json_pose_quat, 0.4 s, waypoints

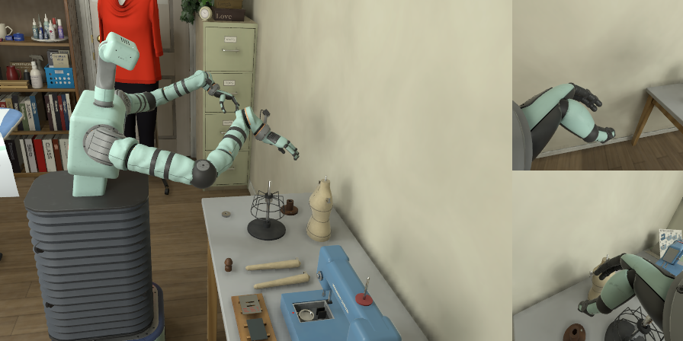R 698 -178 255, 58 23 -78, 46 -88 9, 53, tips 13 6 104, 18 72 106, 4 72 105. L 577 373 242, 12 -66 -74, -98 -18 0, 44, tips 13 -11 104, 18 -67 106, 3 -68 106. Base. Camera 231 -1526 860, 22 87 -43, 97 -22 6
{"right": {"position": [0.698, -0.178, 0.255], "rotation": [0.037, -0.913, -0.241, -0.328], "gripper": 0.053, "thumb": [0.013, 0.006, 0.104], "index": [0.018, 0.072, 0.106], "middle": [0.004, 0.072, 0.105]}, "left": {"position": [0.577, 0.373, 0.242], "rotation": [0.229, 0.718, -0.598, 0.274], "gripper": 0.044, "thumb": [0.013, -0.011, 0.104], "index": [0.018, -0.067, 0.106], "middle": [0.003, -0.068, 0.106]}, "base": [0.000, 0.000, 0.000]}

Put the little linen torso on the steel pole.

{"right": {"position": [0.738, -0.315, 0.246], "rotation": [-0.002, -0.924, -0.007, -0.381], "gripper": 0.054, "index": [0.018, 0.073, 0.106], "middle": [0.004, 0.073, 0.105]}, "left": {"position": [0.577, 0.373, 0.241], "thumb": [0.013, -0.011, 0.105]}}
